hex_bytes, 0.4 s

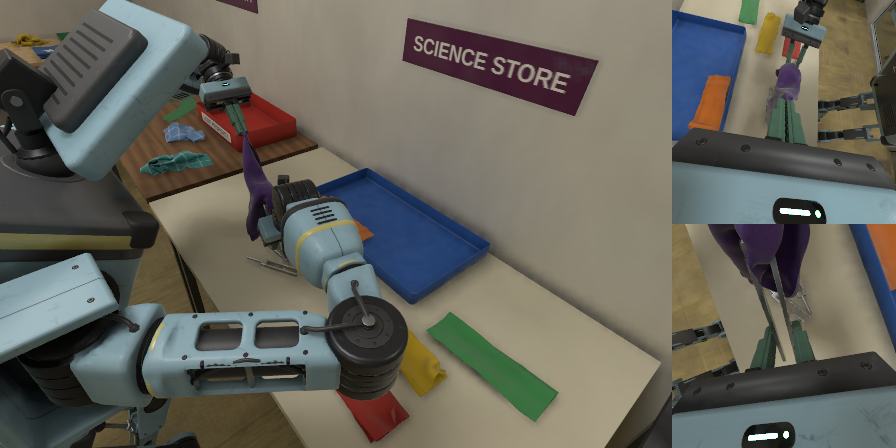R -112 565 652, -24 86 45, 88 -1 48, 22. L -217 382 849, 43 66 -62, -82 0 -57, 2. Base. Camera 714, 1 62 79, 100 -2 0

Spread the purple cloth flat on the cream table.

7E27B176984954C727E025AC90B89C84E7A57C3FFF800800800
